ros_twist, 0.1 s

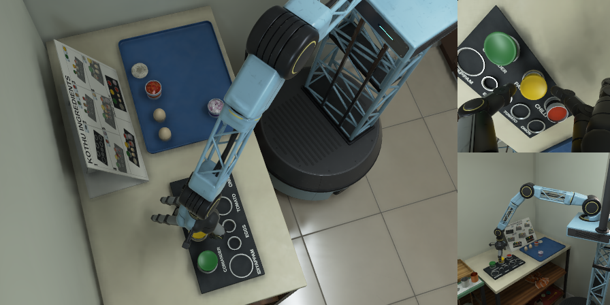R 806 207 87, 3 2 -100, 51 -86 0, 69, tips 0 -47 176, 30 125 157, 0 45 178, -30 125 157. Camera 1029 518 1702, -25 -26 -93, -81 59 6

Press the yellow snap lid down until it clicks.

twist: {linear: {x: 0.001, y: -0.001, z: -0.025}, angular: {x: 0.00, y: 0.00, z: 0.00}}
gripper: {position: 0.068}
thumb: {thumb_x: 0.000, thumb_y: 0.000, thumb_z: 0.000}
index: {index_x: 0.000, index_y: 0.000, index_z: 0.000}
middle: {middle_x: 0.000, middle_y: 0.000, middle_z: 0.000}
ring: {ring_x: 0.000, ring_y: 0.000, ring_z: 0.000}
